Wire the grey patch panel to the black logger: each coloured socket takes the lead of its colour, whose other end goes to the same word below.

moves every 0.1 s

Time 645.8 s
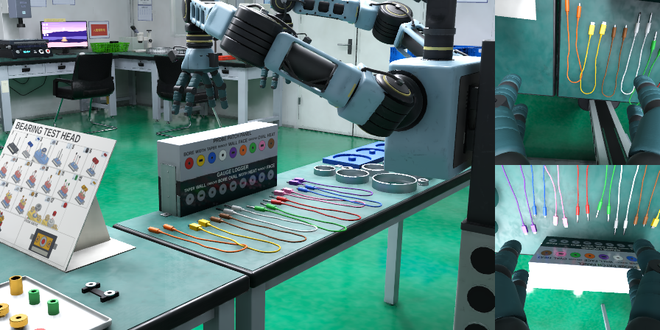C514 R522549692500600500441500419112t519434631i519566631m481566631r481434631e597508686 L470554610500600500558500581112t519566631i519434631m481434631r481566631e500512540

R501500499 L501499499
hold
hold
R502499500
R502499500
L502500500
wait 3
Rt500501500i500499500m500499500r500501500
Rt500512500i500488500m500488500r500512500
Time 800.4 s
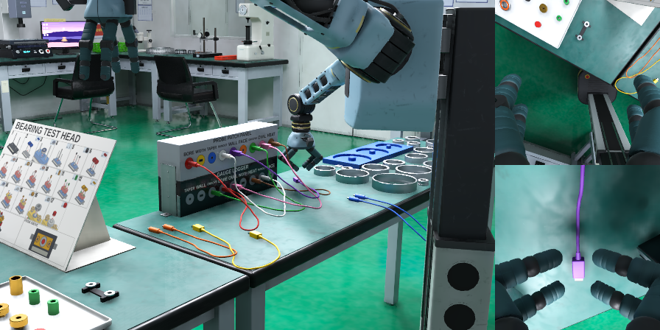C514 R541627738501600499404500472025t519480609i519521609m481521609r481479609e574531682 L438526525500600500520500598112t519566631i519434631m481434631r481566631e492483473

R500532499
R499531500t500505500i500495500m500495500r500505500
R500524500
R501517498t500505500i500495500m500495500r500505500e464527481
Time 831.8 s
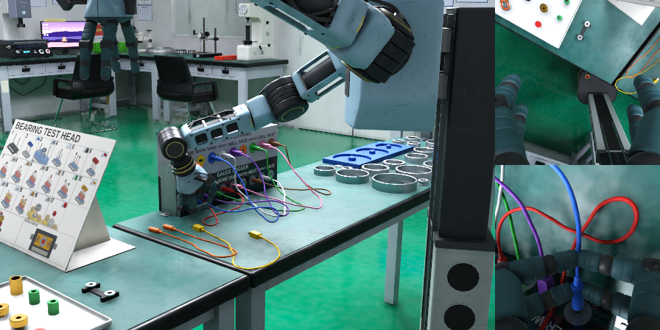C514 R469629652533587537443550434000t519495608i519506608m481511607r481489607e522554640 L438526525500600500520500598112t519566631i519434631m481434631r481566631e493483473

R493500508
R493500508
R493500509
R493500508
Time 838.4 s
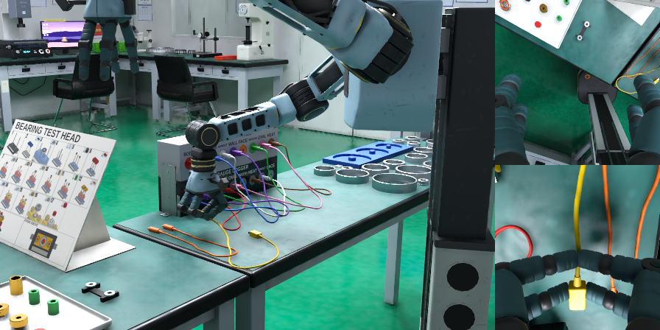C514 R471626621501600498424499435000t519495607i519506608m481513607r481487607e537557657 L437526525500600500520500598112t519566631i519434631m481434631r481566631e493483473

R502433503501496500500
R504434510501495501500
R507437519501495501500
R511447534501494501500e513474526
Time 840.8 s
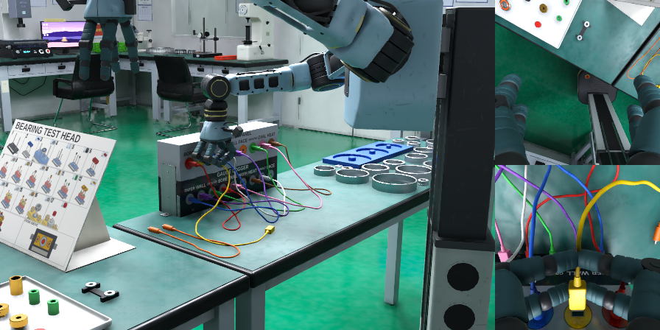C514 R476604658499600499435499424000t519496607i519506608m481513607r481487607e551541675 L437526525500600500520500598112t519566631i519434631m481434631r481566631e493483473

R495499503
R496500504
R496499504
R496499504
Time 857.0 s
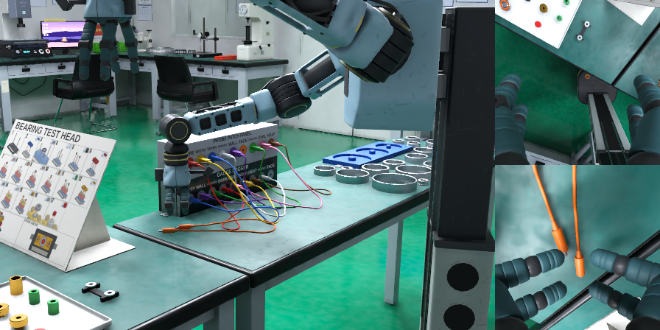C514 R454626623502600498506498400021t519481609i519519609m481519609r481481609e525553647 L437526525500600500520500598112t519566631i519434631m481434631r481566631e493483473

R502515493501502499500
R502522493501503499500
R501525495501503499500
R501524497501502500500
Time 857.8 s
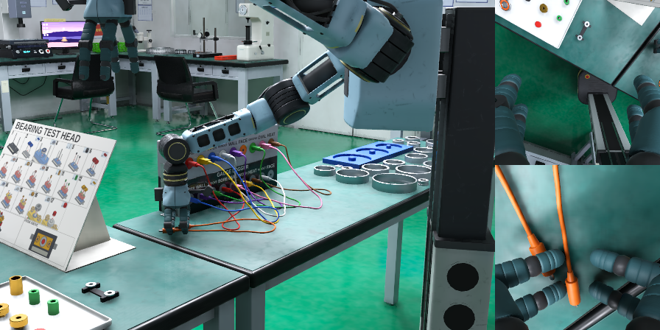C514 R455637621503600500502500400021t519482609i519519609m481519609r481481609e523556639 L437526525500600500520500598112t519566631i519434631m481434631r481566631e493483473

R502502492
R501500488
R501500487t500505500i500495500m500495500r500505500
R501501490m500495500
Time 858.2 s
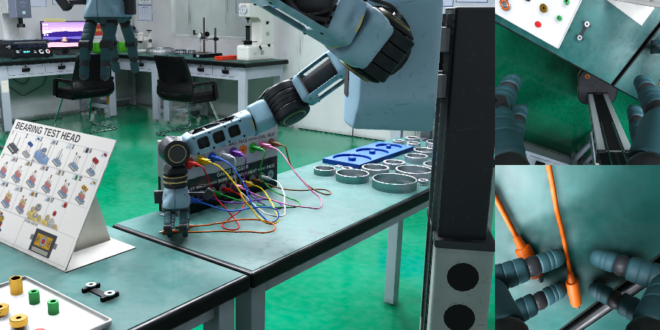C514 R455638618503600500502500400019t519483609i519518609m481518609r481482609e523557638 L437526525500600500520500598112t519566631i519434631m481434631r481566631e493483473

R502504495t500505500i500495500m500495500r500505500
Rt500505500i500495500m500495500r500505500
Rt500505500i500495500m500496501r500504501
Rt500505500i500495500m500501501r500499501
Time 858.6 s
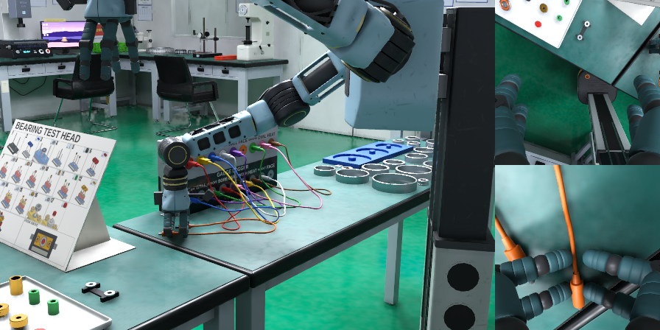C514 R455638616502600500502500400006t519489609i519512609m481512608r481487608e523557637 L438526525500600500520500598112t519566631i519434631m481434631r481566631e493483473

R501503501t500505500i500495500
Rt500505500i500495500
Rt500505500i500495500
Rt500503500i500495500
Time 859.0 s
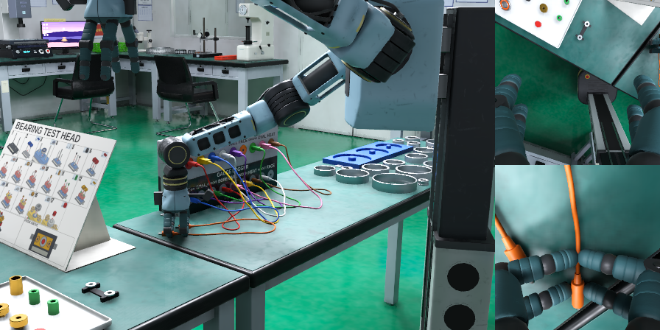C514 R455638616502600500502500400000t519494609i519508609m481513608r481487608e522557637 L438526525500600500520500598112t519566631i519434631m481434631r481566631e492483473

Rt500502498i500496497m500496498r500504498
Rt500507494i500489491m500489493r500511493
Rt500511490i500483485m500483487r500517487
Rt500512489i500482483m500483486r500517486
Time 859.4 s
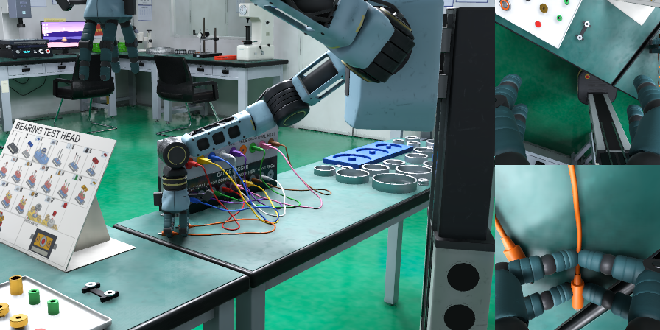C514 R455639616503600500502500400000t519495608i519507608m481511607r481489607e522557636 L437526525500600500520500598112t519566631i519434631m481434631r481566631e492483473

Rt500511490i500483484m500484487r500516487
Ri500483485
Rt500511491
R502495501
R502484501
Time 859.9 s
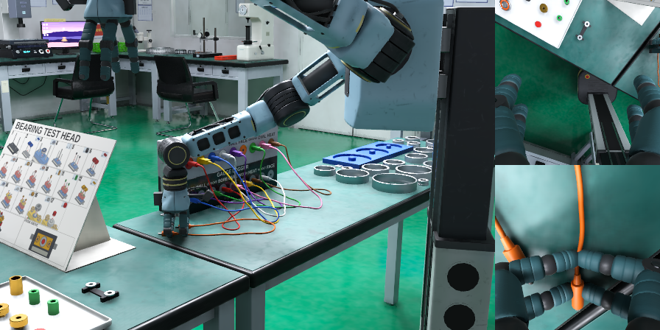C514 R455639616502600500502500400000t519495608i519506608m481511607r481489607e523557637 L438526525500600500520500598112t519566631i519434631m481434631r481566631e492483473

R501467501500502500500
R501451501500504500500
R501439500500506500500e500484524
R502433500500508500500e498481522
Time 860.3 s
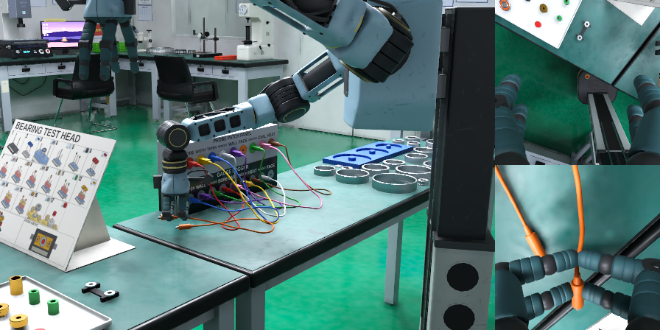C514 R455625616502600500499500400000t519495608i519506608m481511607r481489607e524554643 L437526525500600500520500598112t519566631i519434631m481434631r481566631e493483473

R504431502500510500500e499480522
R509432507500511500500
R520441516500512500500
R533454527500512500500
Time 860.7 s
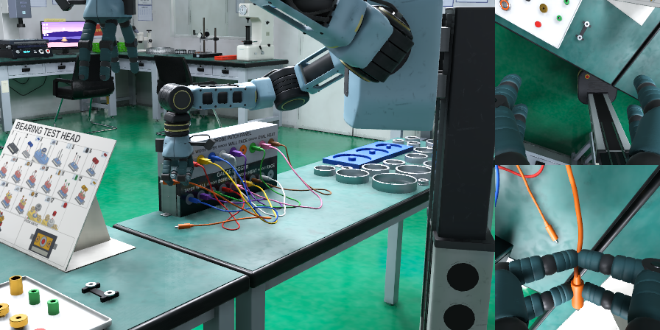C514 R457604618501600500487500401000t519495608i519506608m481511607r481489607e525548652 L437526525500600500520500598112t519566631i519434631m481434631r481566631e493483473

R545470536500513500500
R552482542500513500500
R555490544500514499500
R555494545500514499500
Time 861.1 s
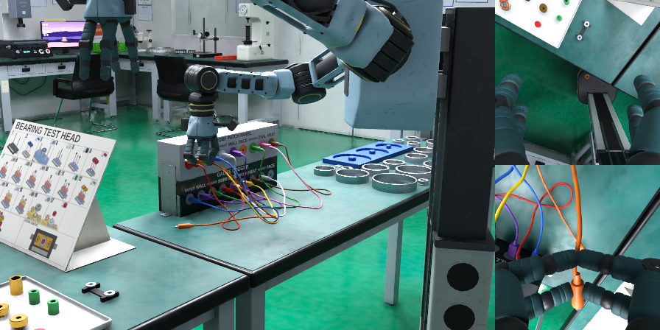C514 R472596630500600500472500404000t519495608i519506608m481511607r481489607e540547666 L438526525500600500520500598112t519566631i519434631m481434631r481566631e493483473

R553496546500514499500
R551498549500514500500
R546499553500514500500
R541499557500514500500
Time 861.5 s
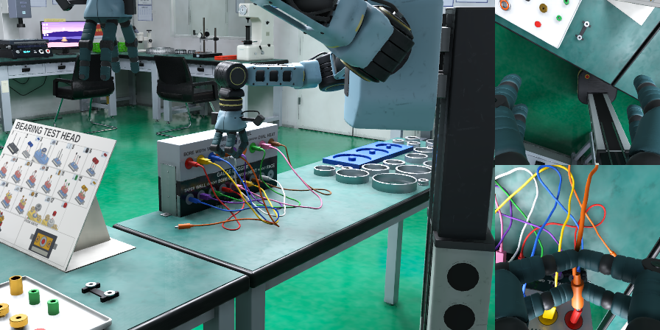C514 R489595646499600499457499410000t519495608i519506608m481511607r481489607e559539678 L437526525500600500520500598112t519566631i519434631m481434631r481566631e492483473

R536499561501514500500
R532499562501513500500
R530500563501512500500
R529500563501511500500
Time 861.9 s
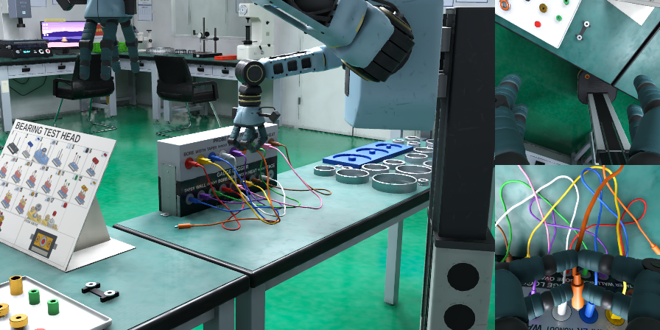C514 R500595666499600500444499417000t519495608i519506608m481511607r481489607e574525683 L438526525500600500520500598112t519566631i519434631m481434631r481566631e492483473

R526505561501510500500
R521512557501509500500
R512520546500507500500
R503526532
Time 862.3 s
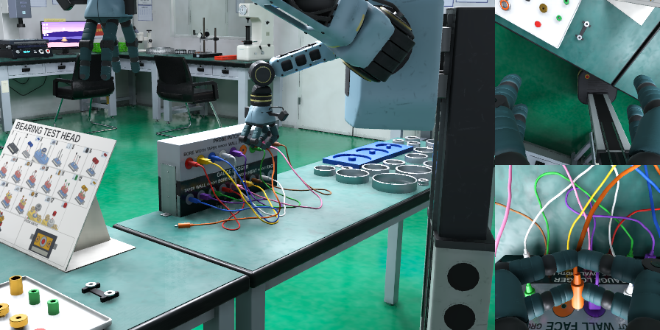C514 R507598685499600500436499423000t519495608i519506608m481511607r481489607e580516683 L438526525500600500520500598112t519566631i519434631m481434631r481566631e492483473

R498524518501502500500
hold
R499506501
hold
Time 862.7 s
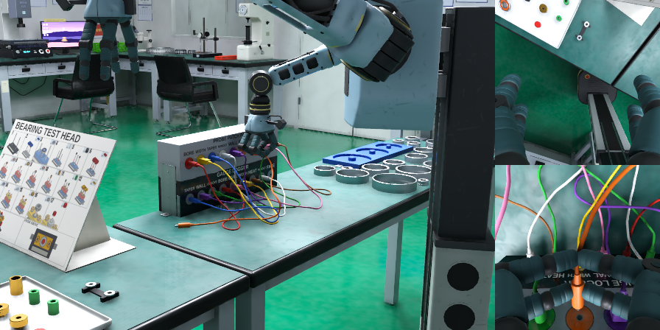C514 R506605690499600501434500425000t519495608i519506608m481511607r481489607e578520683 L437526526500600500520500598112t519566631i519434631m481434631r481566631e492483473

hold
hold
hold
hold
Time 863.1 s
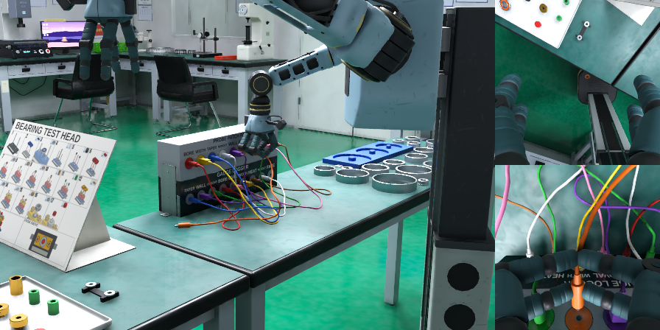C514 R506605690499600501434500425000t519495608i519506608m481511607r481489607e578521683 L438526525500600500520500598112t519566631i519434631m481434631r481566631e492483473

hold
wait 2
R500498499
R498497500499500499500
R496496502498500498500
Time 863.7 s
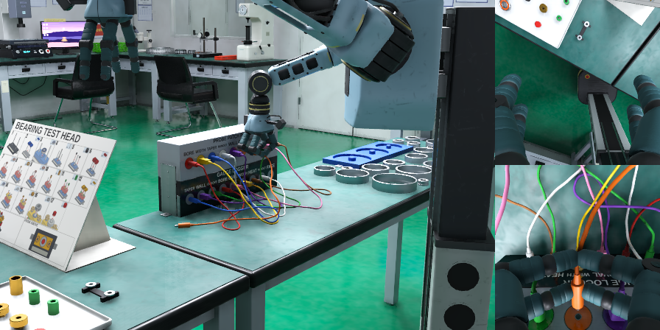C514 R506604690499600500434500425000t519495608i519506608m481511607r481489607e578521683 L438526525500600500520500598112t519566631i519434631m481434631r481566631e492483473

R496497503
R496498504
R495499503
R495498504
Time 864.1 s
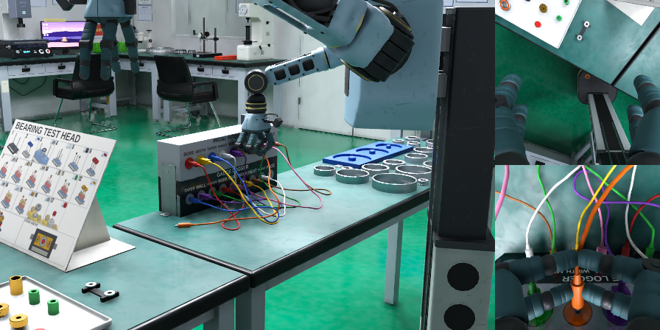C514 R504604692501600499434500425000t519495608i519506608m481511607r481489607e576523683 L438526525500600500520500598112t519566631i519434631m481434631r481566631e492483473

R495498504
R495499504
R495499504
R494499505
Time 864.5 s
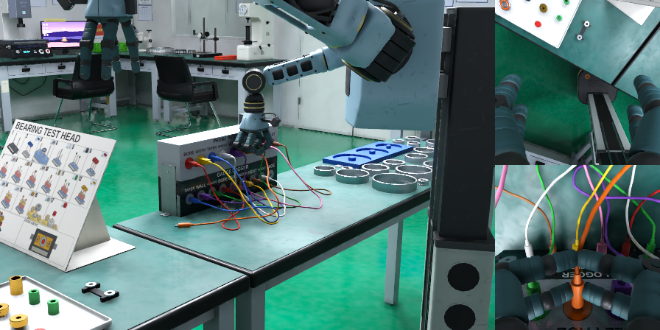C514 R503604693501600499434500425000t519495608i519506608m481511607r481489607e575525683 L438525525500600500520500598112t519566631i519434631m481434631r481566631e492483473

R493499506
R492500506
R493500506
R493499507
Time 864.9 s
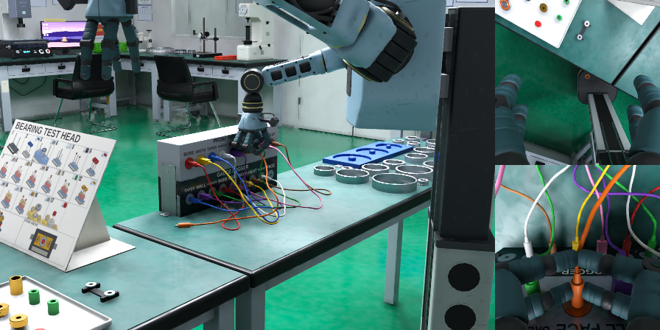C514 R502604694501600499434500425000t519495608i519506608m481511607r481489607e573527683 L438525525500600500521500598112t519566631i519434631m481434631r481566631e492483473

hold
hold
R499501501
hold
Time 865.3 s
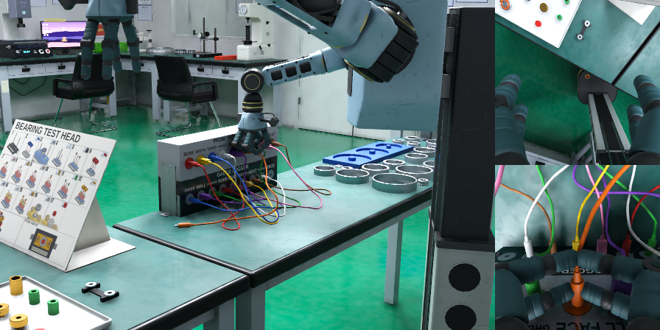C514 R502604694500600500434500425000t519495608i519506608m481510607r481489607e573527683 L438525525500600500520500598112t519566631i519434631m481434631r481566631e492483473

hold
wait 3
R498500501t500510491i500485486m500485488r500515489
Rt500503495i500492492m500492493r500509494
R499500501t500494500i500504499m500501500r500499500
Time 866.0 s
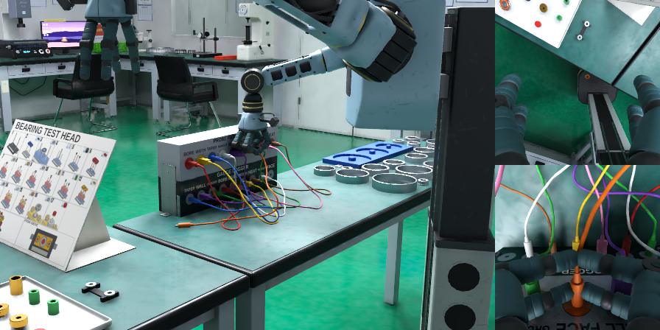C514 R502604694500600500434500425000t519494608i519506608m481511607r481489607e574527683 L438526525500600500520500598112t519566631i519434631m481434631r481566631e492483473

Rt500489501i500510501m500506502r500495502
Rt500489502i500511502m500506502r500494502
R501498498m500506502r500495502
R501486493t500498500i500504501
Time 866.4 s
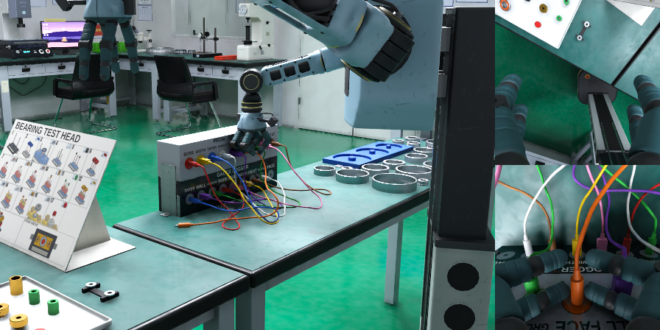C514 R501604694500600499434500425016t519483609i519516609m481515608r481484609e574526683 L437526526500600500520500598112t519566631i519434631m481434631r481566631e492483473

R499474486t500498500i500503500m500507502r500497500
R489471472500497500500m500504501r500499500
R478477458500494500500t500499500m500501500
R469487448500490500500
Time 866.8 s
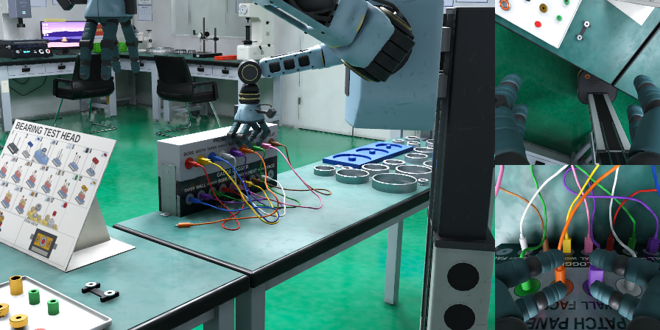C514 R498596687500600499436500423021t519481609i519518609m481520610r481482609e573526683 L438525525500600500520500598112t519566631i519434631m481434631r481566631e492483473

R465494444500488500500
R463498443500487500500
R463499442500486500500m500499500
R463499442500485500500
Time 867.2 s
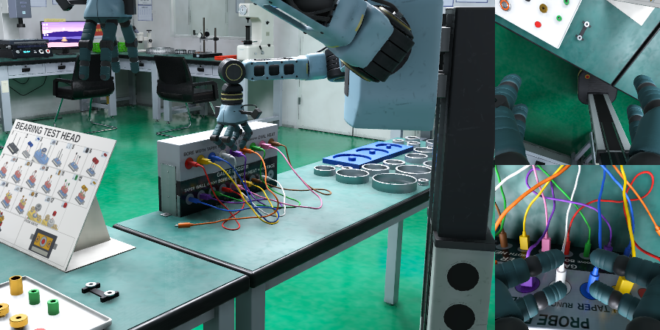C514 R486595669501600499448500415021t519481609i519519609m481519609r481482609e562536679 L437526525500600500520500598112t519566631i519434631m481434631r481566631e492483473

R464499442500484500500
R464501443500484501500
R464504443500484501500
R465512445500484501500
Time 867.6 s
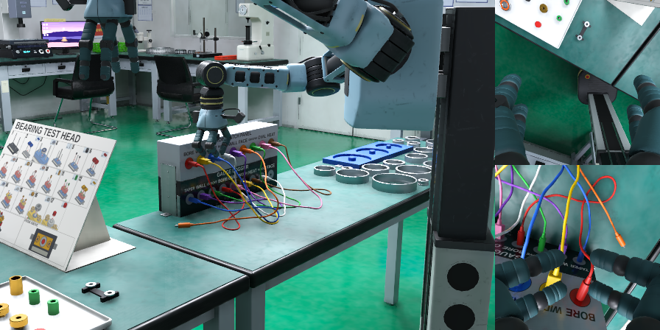C514 R473595650501600500464500407021t519481609i519519609m481519609r481482609e547544672 L437526525500600500520500598112t519566631i519434631m481434631r481566631e493483473

R466521448500484501500
R472535456500485501500
R479546465500486501500
R487554478500487501500
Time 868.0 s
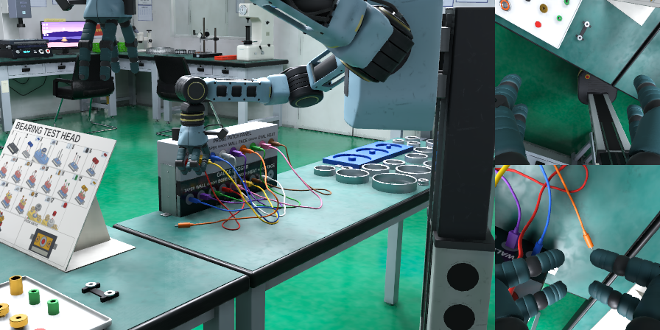C514 R463605635501600500481500402021t519481609i519519609m481519609r481482609e535549661 L437526525500600500520500598112t519566631i519434631m481434631r481566631e493483473

R494556488500489501500
R499551496500492501500
R502542499500495501500
R502527501500497501500
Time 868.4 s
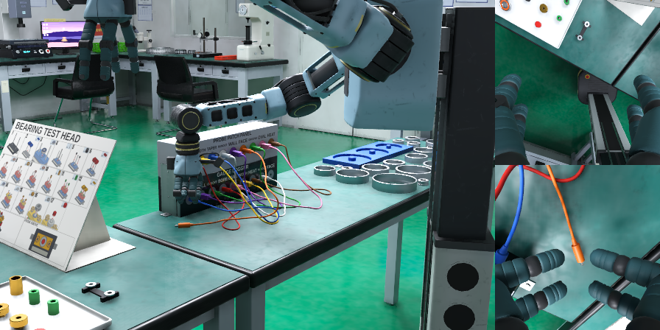C514 R461622632501600500492500400021t519481609i519519609m481519609r481482609e533554655 L437526525500600500520500598112t519566631i519434631m481434631r481566631e493483473

R502513501
hold
hold
hold
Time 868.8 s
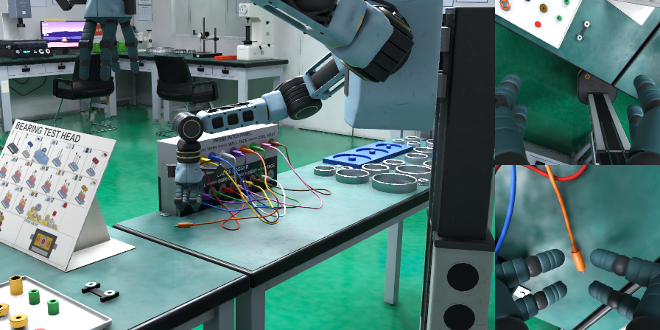C514 R461626632501600500493500400021t519481609i519519609m481519609r481482609e533555654 L437526525500600500520500598112t519566631i519434631m481434631r481566631e493483473

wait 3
R502500501
hold
hold
R501499500
hold
hold
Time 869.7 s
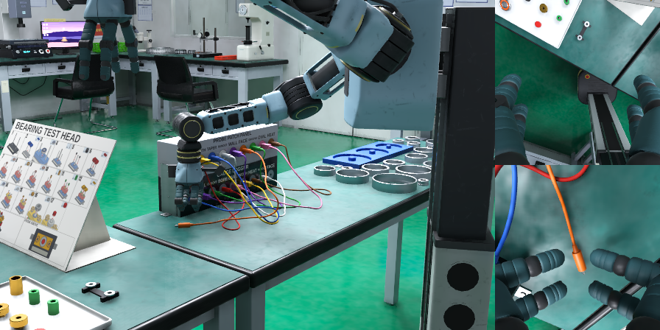C514 R461626632501600500493500400021t519481609i519519609m481519609r481482609e533555654 L437526525500600500520500598112t519566631i519434631m481434631r481566631e493483473

R504507500
R507515499500499499500
R508523499
R506525499500498499500
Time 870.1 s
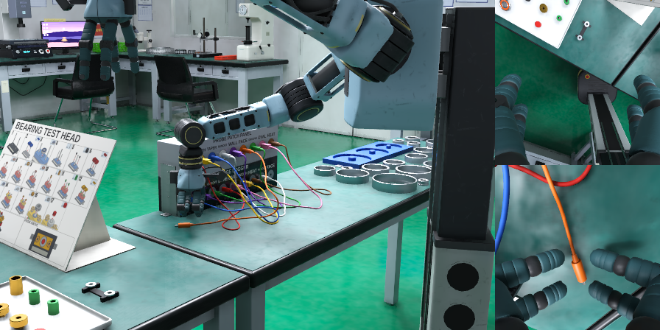C514 R463631632502600500494500400021t519481609i519519609m481519609r481482609e533556653 L437526525500600500520500598112t519566631i519434631m481434631r481566631e493483473

R504524500
R502520500t500505500i500495500m500495500r500505500
R502516500
R501512500t500505500i500495500m500495500r500505500
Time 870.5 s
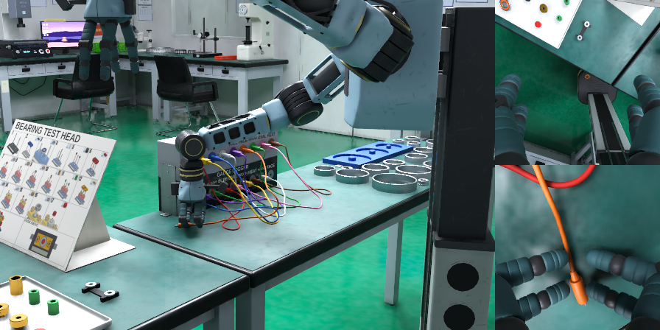C514 R463638632502600500495500400013t519486609i519515609m481515609r481485609e533558650 L437526525500600500520500598112t519566631i519434631m481434631r481566631e493483473

R501508500500500500500t500505500i500495500m500495500r500505500
Rt500505500i500495500m500495500r500505500
Rt500505500i500495500m500501500r500499500
Rt500505500i500495500m500501500r500499500
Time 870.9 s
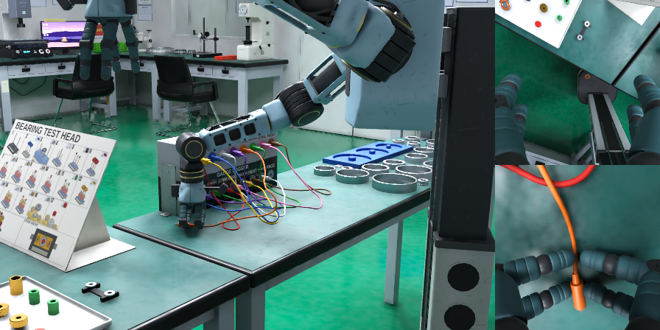C514 R463638632502600500495500400002t519491609i519510609m481513608r481487608e533559650 L438526525500600500520500598112t519566631i519434631m481434631r481566631e492483473

Rt500505500i500495500
Rt500505500i500495500
Rt500505500i500495500
Rt500501500i500499500
Rt500505496i500492494m500492496r500508496
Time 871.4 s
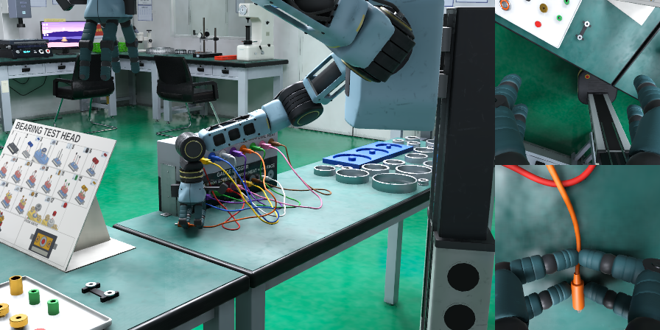C514 R463638632502600500495500400000t519495610i519508610m481514609r481486609e532559649 L438526525500600500520500598112t519566631i519434631m481434631r481566631e492483473

Rt500509492i500485488m500486490r500515490
Rt500512489i500482483m500482486r500518486
hold
hold
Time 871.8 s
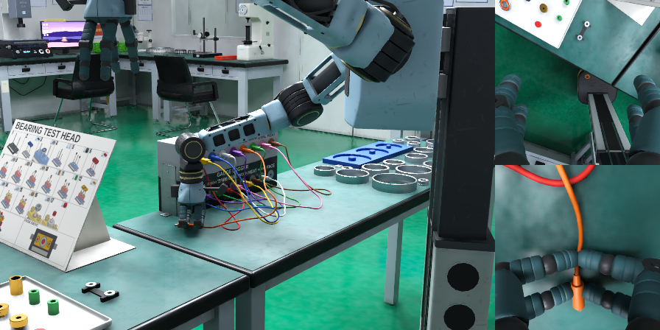C514 R463639632502600500495500400000t519495608i519507608m481511607r481489607e532559649 L438526525500600500520500598112t519566631i519434631m481434631r481566631e492483473

R502490500
R502477500499502500500e501492511
R501459500498513500500
R501448501498526500500
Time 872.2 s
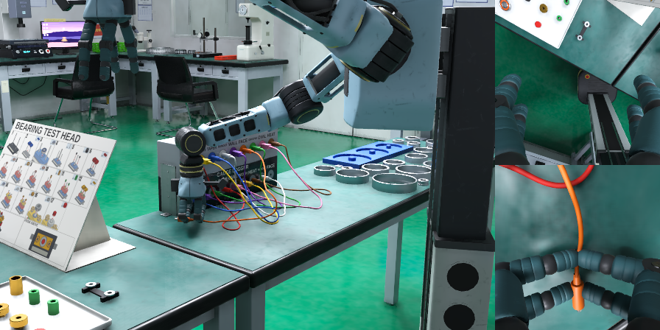C514 R463633632502600499491499400000t519495608i519507608m481511607r481489607e533557653 L437526525500600500520500598112t519566631i519434631m481434631r481566631e493483473

R501442501497538501500
R502439500496544501500
R502438501495547502500
R505438502495548503500
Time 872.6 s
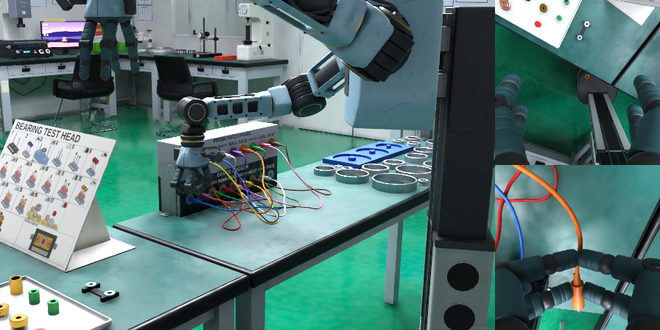C514 R463614632499600495449495414000t519495608i519507608m481511607r481489607e537554659 L438526525500600500520500598112t519566631i519434631m481434631r481566631e493483473

R515443510495548504500
R528451518495547504500
R542466528496545505500
R552480534496542506500
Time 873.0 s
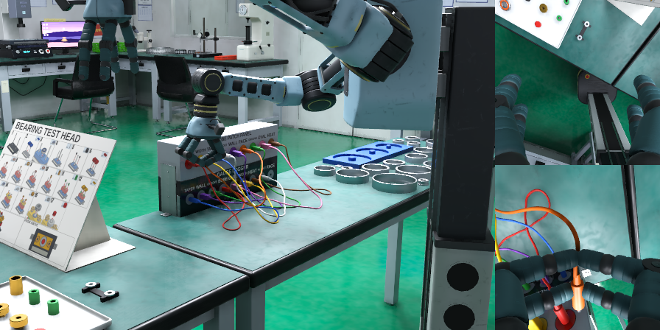C514 R470597636490599492413487453000t519495608i519507608m481511607r481489607e547551667 L437526525500600500520500598112t519566631i519434631m481434631r481566631e493483473

R558492538497538506500e571472538
R560497539498533507500
R560499539499528507500
R559499537500522507500
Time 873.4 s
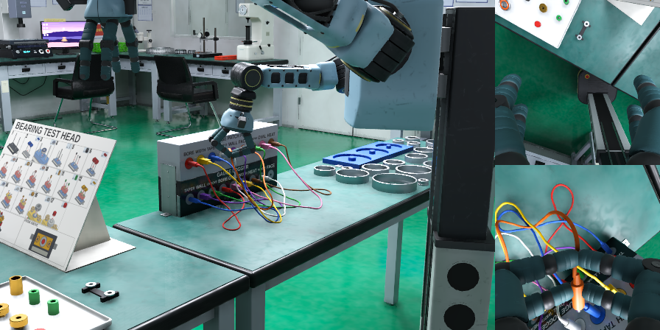C514 R488595649479598496403478491000t519495608i519507608m481511607r481489607e572539679 L438526525500600500520500598112t519566631i519434631m481434631r481566631e492483473

R556499536500516507500e535370515
R554499538500510507500e517368497
R550499545499505507500
R546499553499501507500
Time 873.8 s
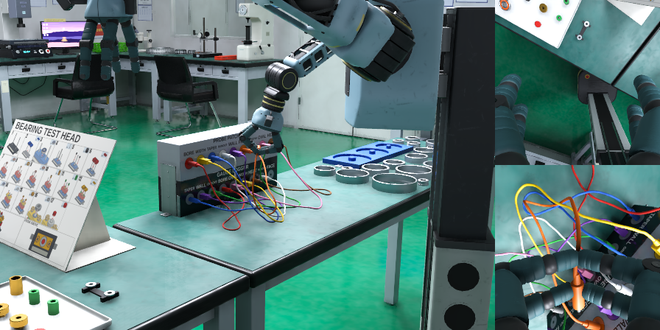C514 R506596662470595500405470505000t519495608i519507608m481511607r481489607e581498681 L438526525500600500520500598112t519566631i519434631m481434631r481566631e492483473

R541498559499495507500
R537498564501490508500e522476486
R534498566502485508500
R532499564501481508500
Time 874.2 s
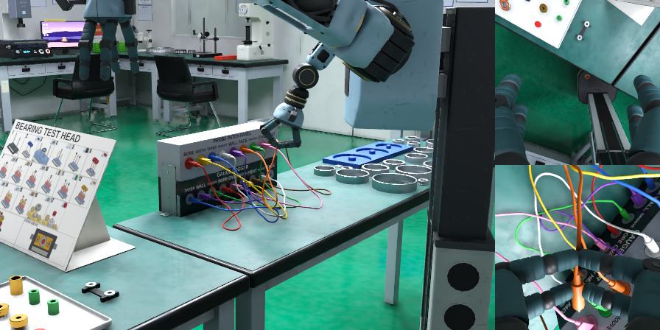C514 R519595682463593497407462497000t519495608i519507609m481511607r481489607e588485676 L437526525500600500520500598112t519566631i519434631m481434631r481566631e492483473

R532501560499475507500
R531504557498470507500
R525516550498465506500
R518533541498462506500
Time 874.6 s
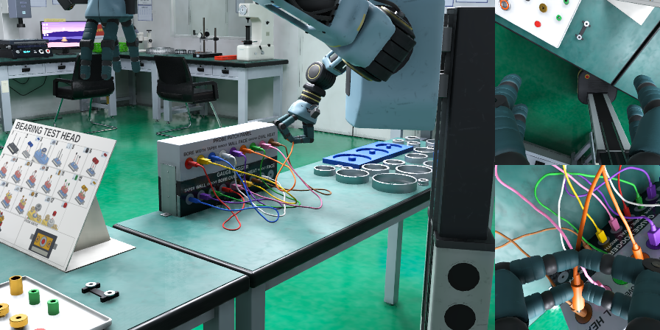C514 R529597702458589484415455471000t519495608i519507609m481511607r481489607e601499676 L438525525500600500520500598112t519566631i519434631m481434631r481566631e492483473

R508549527498461505500
R501560516498463504500
R495563508499472503500
R493561504
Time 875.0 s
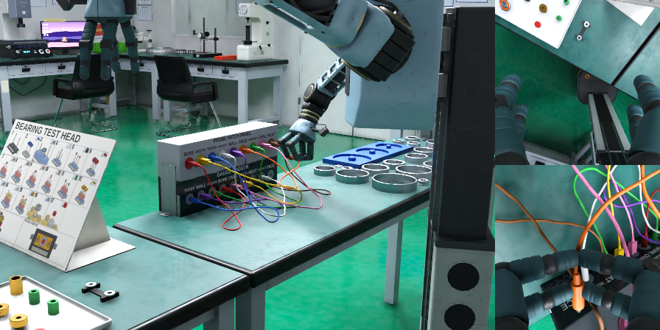C514 R531614710464586464436449442000t519495608i519507609m481511607r481489607e586516683 L437526526500600500520500598112t519566631i519434631m481434631r481566631e492483473

R489550506501493500500
R487537509
R488523508
hold
